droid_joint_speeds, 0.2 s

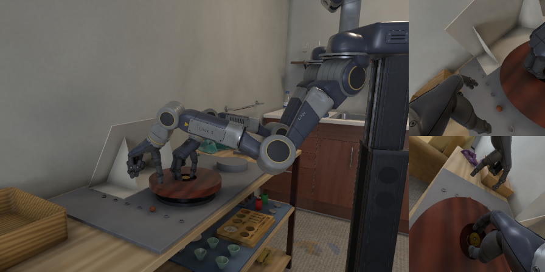R joints -32 44 5 57 10 -67 -24, 568 119 85, 0 -1 -100, 66 76 -1, 36, tips 14 21 124, 24 73 125, 6 72 125, -9 40 61, -21 39 55. L joints 37 51 -39 64 43 -70 -20, 642 299 137, 0 0 -100, -95 32 0, 92, tips 15 7 124, 24 -101 126, 6 -101 125, -10 -40 66, -22 -39 60. Torso joints 651. Base. Camera 269 1132 455, 22 -96 -20, -97 -22 1

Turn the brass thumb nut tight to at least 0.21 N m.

[0.37, 0.55, -0.10, -0.92, 1.09, -0.48, -2.20, 0.68, 0.002, 0.021, -0.004, 0.000, -0.020, 0.000, 0.000, -0.023, -0.004, -0.005, 0.004, 0.023, -0.002, 0.002, 0.015, 0.00, 0.00, 0.00, 0.01, 0.00, 0.00, 0.00, 0.03, 0.000, 0.000, 0.000, 0.000, 0.000, 0.000, 0.000, 0.000, 0.000, 0.000, 0.000, 0.000, 0.000, 0.000, 0.000, 0.000, 0.000, 0.000, 0.00]
